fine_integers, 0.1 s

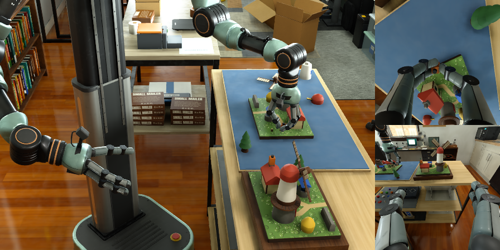R 461 -328 190, 65 70 -29, 74 -67 3, 126, tips 0 -75 146, 12 74 147, -12 74 147. L 513 247 81, 0 0 -100, -96 -30 0, 3, tips 0 10 144, 12 -6 145, -12 -14 147. Base. Camera 1186 -832 862, -60 59 -53, 70 72 0
46099,-32838,18950,-20115,-9188,-15118,12610,0,-7488,14559,1152,7362,14674,-1151,7362,14674,51346,24675,8095,-25265,18626,5,308,0,999,14445,1151,-647,14477,-1152,-1389,14679,0,0,0

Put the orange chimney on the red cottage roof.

46116,-32799,18958,-20122,-9202,-15126,12610,0,-7487,14560,1152,7360,14675,-1151,7360,14675,51154,27173,11065,-26672,16538,33,0,0,-45,13966,1152,-484,14402,-1151,8,14161,8,1,-5
